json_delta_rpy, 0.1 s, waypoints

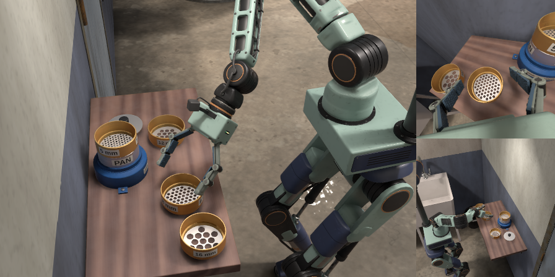R 502 87 925, 64 37 -67, 51 -86 0, 122. Camera 628 863 1748, -18 -72 -67, -97 25 0

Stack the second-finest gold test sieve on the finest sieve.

{"arm": {"position": {"x": -2.4, "y": 8.6, "z": -2.0}, "rotation": {"roll": 0.2, "pitch": 0.3, "yaw": 1.8}}}
